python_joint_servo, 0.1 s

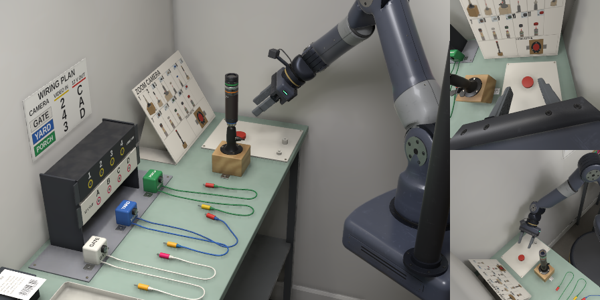R joints 10 45 85 65 40 71, 642 27 107, 51 50 -70, 75 -66 7, 56. Torso joints 406. Camera -671 1115 912, 70 -52 -49, -60 -80 0
arm.servo_j([0.180, 0.786, 1.478, 1.128, 0.705, 1.241])
arm.gripper.move(0.056)
torso.move(0.406)

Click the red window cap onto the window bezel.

arm.servo_j([0.158, 0.887, 1.441, 1.235, 0.671, 1.226])
